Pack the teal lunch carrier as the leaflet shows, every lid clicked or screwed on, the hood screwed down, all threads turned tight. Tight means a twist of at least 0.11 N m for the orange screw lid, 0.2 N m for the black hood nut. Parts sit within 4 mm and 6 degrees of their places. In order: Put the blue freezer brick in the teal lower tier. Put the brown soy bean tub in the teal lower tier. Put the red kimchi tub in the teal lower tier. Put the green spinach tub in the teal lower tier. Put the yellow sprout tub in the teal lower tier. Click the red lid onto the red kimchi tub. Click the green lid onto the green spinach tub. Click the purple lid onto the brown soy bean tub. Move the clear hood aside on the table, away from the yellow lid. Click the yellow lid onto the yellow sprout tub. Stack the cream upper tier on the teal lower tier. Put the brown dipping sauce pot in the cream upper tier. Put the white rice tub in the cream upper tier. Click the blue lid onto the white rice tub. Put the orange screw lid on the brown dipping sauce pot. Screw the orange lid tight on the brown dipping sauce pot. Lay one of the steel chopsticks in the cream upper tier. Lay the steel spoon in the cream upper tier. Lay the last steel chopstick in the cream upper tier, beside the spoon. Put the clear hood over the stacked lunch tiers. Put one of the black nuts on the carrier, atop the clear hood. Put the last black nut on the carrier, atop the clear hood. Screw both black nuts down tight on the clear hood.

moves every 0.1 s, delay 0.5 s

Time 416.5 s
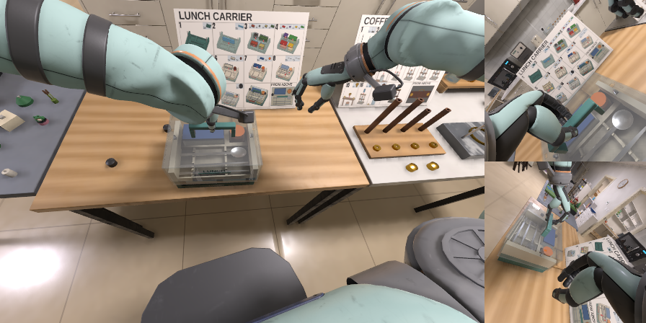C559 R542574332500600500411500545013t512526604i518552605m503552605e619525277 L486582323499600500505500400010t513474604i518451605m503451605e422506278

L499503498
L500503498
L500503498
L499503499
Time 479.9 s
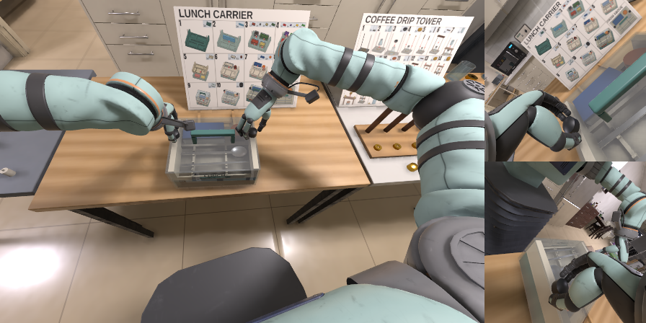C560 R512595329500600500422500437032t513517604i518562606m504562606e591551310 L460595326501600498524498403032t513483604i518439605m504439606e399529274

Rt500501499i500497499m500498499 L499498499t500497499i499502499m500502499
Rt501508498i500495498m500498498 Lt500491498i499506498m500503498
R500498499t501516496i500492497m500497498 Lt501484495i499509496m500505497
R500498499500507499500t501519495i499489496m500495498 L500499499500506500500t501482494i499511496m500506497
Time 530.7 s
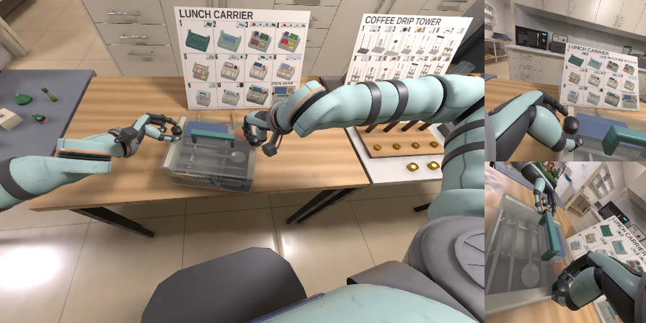C559 R512596323500600500439499579017t512523604i517553605m504554605e601543304 L460596330577557528534500406025t513487604i513435605m505464562e377565248

Lt500495500i500505500
Lt500496500i500505500
Lt500501500i500505500
Li500505500
Li500505500
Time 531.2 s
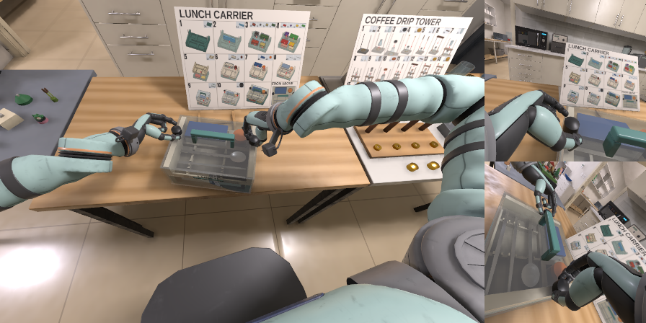C559 R512596323500600500439499579017t512523604i517553605m504554605e601543304 L460596330577557528534500406022t513484605i513437605m505464562e378565249

Li500505500
Li500503500
Lt501483496i502515495m500500499
Lt503468488i505528485m500500497
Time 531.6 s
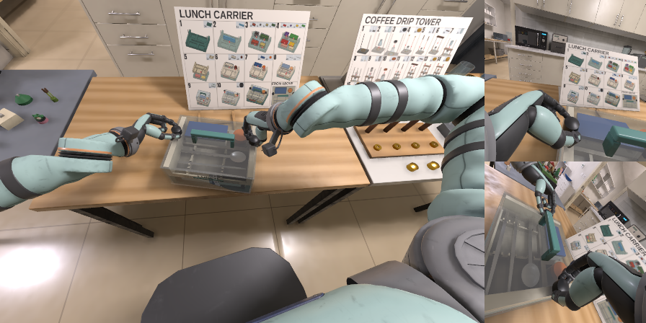C559 R512596323500600501439499579017t512523604i517553605m504554605e601543304 L460596330577557528534500406016t513482605i513443605m505464562e378565249

Lt505459479i508537475
Lt505460480m500500497
Lt505460480i508537475m500500497
hold
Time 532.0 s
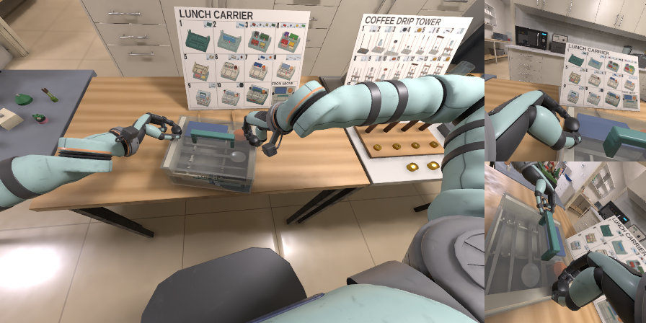C559 R512596323500600500439499579018t512523604i517553605m504554605e601543304 L460596330577557528534500406015t513483605i513447606m505464562e378565249

Lm500500497
hold
hold
L501499500501505500500m500500498
L501499500501509500500
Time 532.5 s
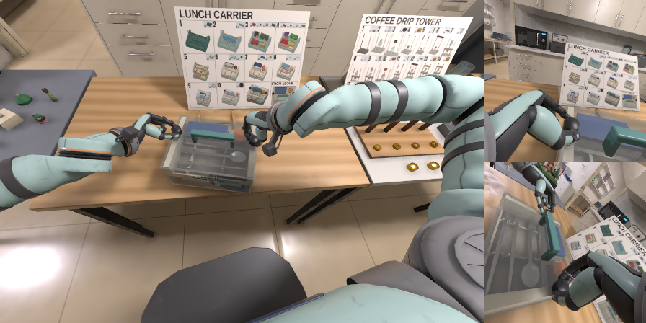C559 R512596323500600500439499579018t512523604i517553605m504554605e601543304 L460596330577557528534500406011t512479604i513448605m505463558e378565249

L500499501500510501500
L500498501500511501500m500499498
L501498501500511500500
L501498500500511500500
L501498500500511500500
L502498500500511500500
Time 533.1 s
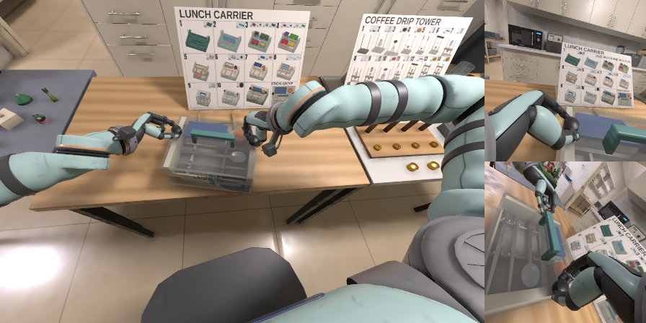C559 R512596323500600500439499579018t512523604i517553605m504554605e601543304 L460596330579557523527500404011t513479604i513448605m505463555e377563249

L502498500499511500500t503459479i508535477
L501498500499511501500
Rt498522493i500487495m500490497 L501497500500507501500
L501497499
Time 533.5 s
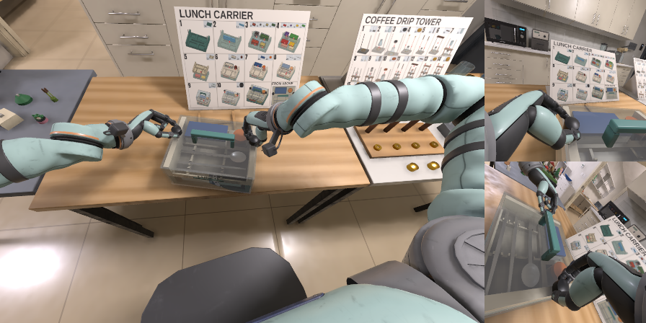C559 R512596323500600500439499579018t512523604i517553605m504554605e602543304 L460597330581557510511500401011t514479604i513449605m505462553e377553252

hold
hold
Lt501467486i506528485
Lt500488497i502510496
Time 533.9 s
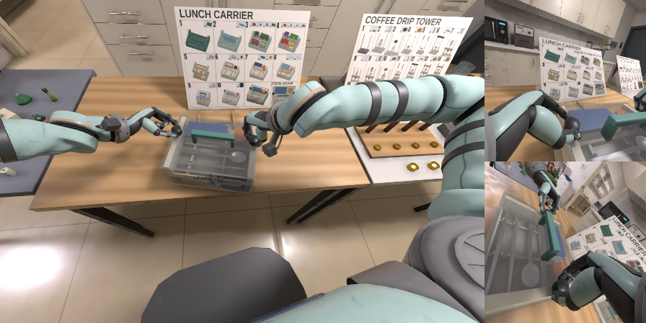C559 R512596323500600500439499579017t512523604i517552605m504554605e601543304 L460597331582557496495500400011t515480604i513449604m505462553e382536260

Lt500501500i500499500
Lt500501500i500499500
Lt500501500i500499500
Lt500501500i500499500
Lt500504499i500495500m500500501
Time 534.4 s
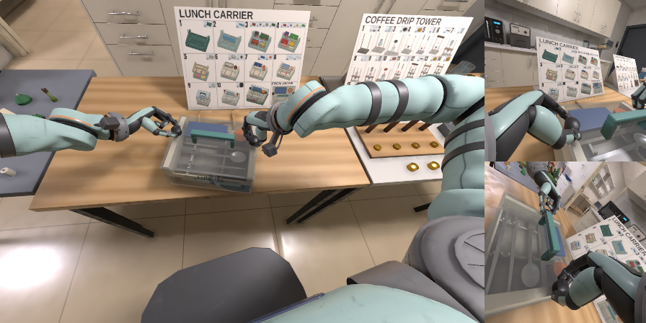C559 R512596323500600500439499579017t512523604i518552605m503554606e601543304 L460596331582558495494501400012t515480605i513449604m505462553e383534261

Lt499507499i500488500m500500502
Lt499505500m500500505
Lt499502500m500500505
Lt499500500m500500505
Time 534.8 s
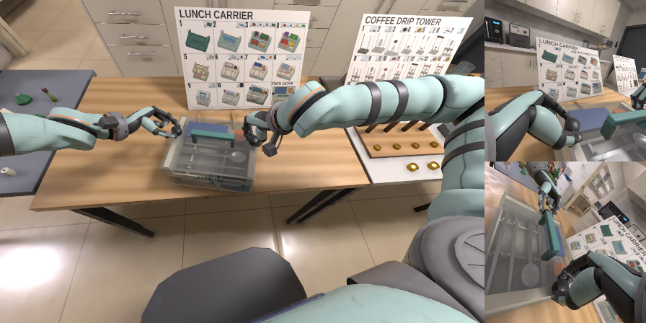C559 R512596323500600500439499579017t512523604i518552605m503554606e601543304 L460596331582558495493500400016t515483605i513446605m505462553e383533261

Lt499499500m500500504
Rt499522492i499488496m500490496 Lm500501504
hold
hold
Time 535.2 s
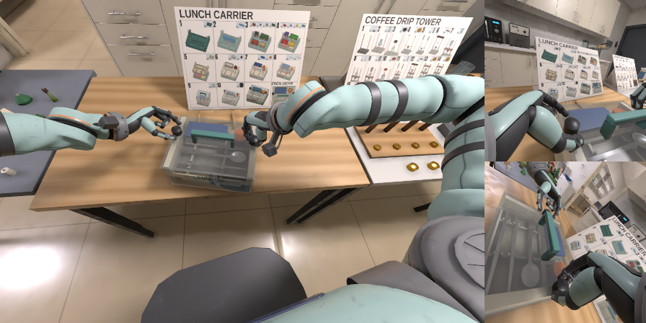C559 R512596323500600500439499579017t512523604i518552605m503554606e601543304 L460596331582558495493500400027t514488604i513435605m505463556e384533261

Lt500495500i500505500
hold
hold
Lt500496500i500504500
hold
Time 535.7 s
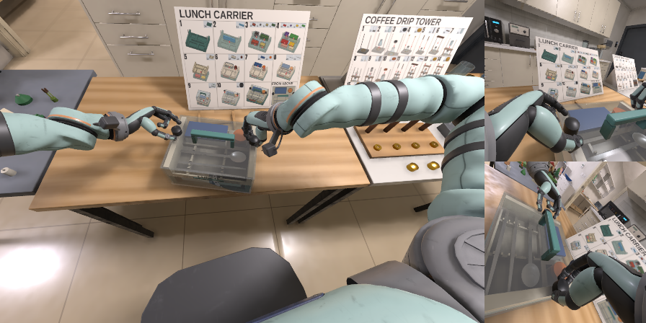C559 R512596323500600500439499579017t512523604i518552605m502554605e601543304 L460596331582558494493500400026t513487604i513434605m505463562e384533261

Lt500496500i500503500
Lt500501500i500503500
Li500503500
Li500503500
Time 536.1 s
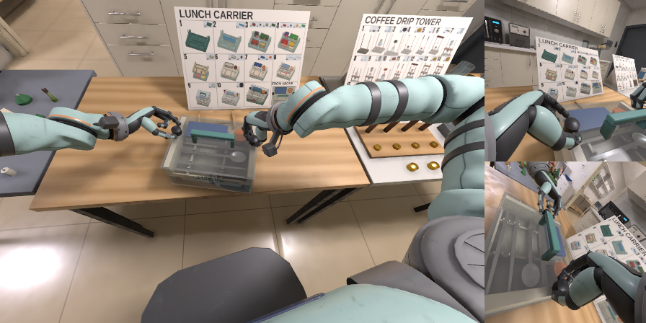C559 R512596323500600500439499579017t512523604i518552605m502554605e601543304 L460596331582558494493500400019t513483604i513439605m505464562e384533261

Li500503500
Li500503500
Li500503500
Li500504500
Lt500497500i500502500
Lt500490499i501507498m500500498
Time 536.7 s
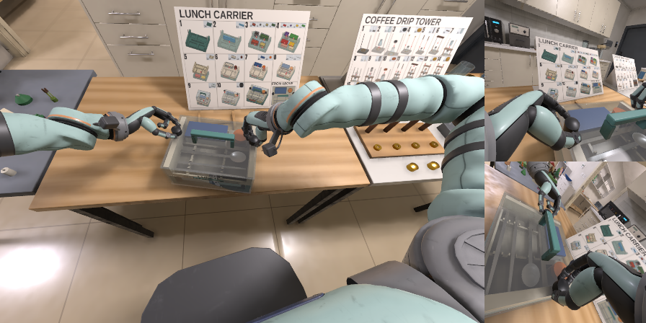C559 R512596323500600500439499579017t512523604i518552605m502554605e601543304 L460596331582558495493500400016t513483604i513445605m505464562e384533261

Lt501484496i502513495m500500497
Lt501484496i502514495
Lt501483496i503516495m500500497
hold
Lm500500497
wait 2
